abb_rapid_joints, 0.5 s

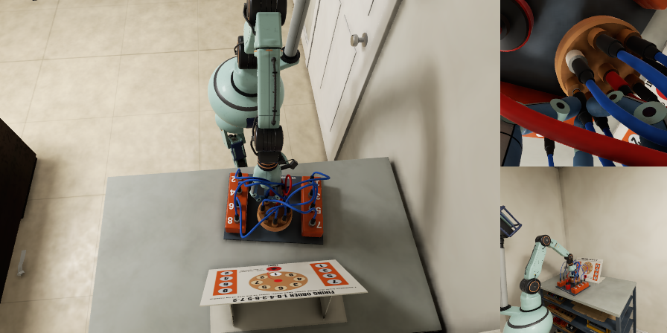R joints 23 16 110 4 32 8, 460 -200 138, 24 -12 -96, 80 -54 27, 7, tips 0 -11 143, 10 6 142, -10 5 142. Torso joints 272. Base. Camera 875 -464 1213, -44 22 -87, 45 89 0
MoveAbsJ [22.9,15.5,109.9,4.3,31.7,7.8], vmax, fine, tool0;
g_MoveTo 7.1;
Set_thumb [0.0,-11.3,142.6];
Set_index [10.5,5.7,142.1];
Set_middle [-10.0,5.5,142.1];
Set_torso [272.3];
Set_base [0.0,0.0,0.0];

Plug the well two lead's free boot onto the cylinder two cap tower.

MoveAbsJ [22.7,17.0,110.0,3.6,30.5,8.4], vmax, fine, tool0;
g_MoveTo 32.9;
Set_thumb [0.0,17.3,121.7];
Set_index [-24.4,-13.7,108.1];
Set_middle [25.0,-14.7,108.0];
Set_base [0.0,-0.2,0.0];
